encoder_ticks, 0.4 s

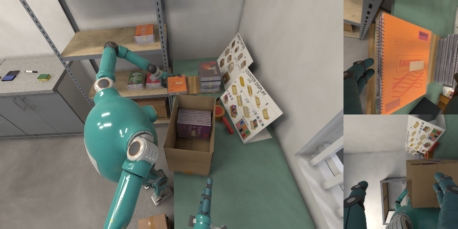R joints -56 37 74 108 -14 82 -77, 113 -506 341, 80 60 0, 0 0 -100, 126, tips 0 -75 146, 12 74 146, -12 74 147. L joints 99 81 -117 109 -130 27 47, 540 331 62, 58 -12 -81, 68 -48 56, 126, tips 0 102 126, 12 -60 147, -12 -61 147. Torso joints 476. Base. Camera -61 -611 1015, 32 54 -78, 80 -60 -9
1413,2467,2887,3275,1891,2983,1167,126,0,-75,146,12,74,146,-12,74,147,3171,2975,722,3292,572,2353,2585,126,0,102,126,12,-60,147,-12,-61,147,476,0,0,2048

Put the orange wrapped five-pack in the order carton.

1413,2468,2887,3275,1891,2983,1167,126,0,-75,146,12,74,147,-12,74,147,2994,3035,849,3298,358,2239,2716,126,0,95,132,12,-51,147,-12,-52,147,476,0,0,2048
